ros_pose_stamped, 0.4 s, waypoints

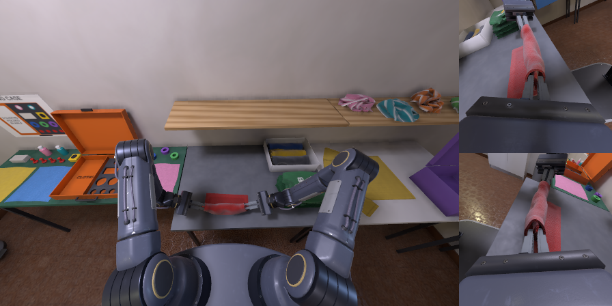R 379 -88 63, 0 88 -47, 90 20 38, 7. L 378 143 63, 1 -88 -48, -91 20 -37, 7. Base. Head 0 48. Camera 52 0 843, 67 0 -74, 0 -100 0
right_pose: {position: {x: 0.3786, y: -0.0881, z: 0.0635}, orientation: {x: -0.459, y: -0.724, z: -0.435, w: 0.273}}
right_gripper: {position: 0.0069}
left_pose: {position: {x: 0.3779, y: 0.1426, z: 0.0633}, orientation: {x: 0.462, y: -0.724, z: 0.433, w: 0.273}}
left_gripper: {position: 0.0074}
base: {forward: 0.0000, left: 0.0000, turn_left: 0.000}
head: {pan: 0.002, tilt: 0.837}

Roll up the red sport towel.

right_pose: {position: {x: 0.3522, y: -0.0893, z: 0.0339}, orientation: {x: -0.546, y: -0.720, z: -0.341, w: 0.260}}
right_gripper: {position: 0.0040}
left_pose: {position: {x: 0.3511, y: 0.1422, z: 0.0339}, orientation: {x: 0.548, y: -0.720, z: 0.337, w: 0.259}}
left_gripper: {position: 0.0044}
base: {forward: 0.0001, left: -0.0002, turn_left: 0.000}
head: {pan: 0.005, tilt: 0.836}
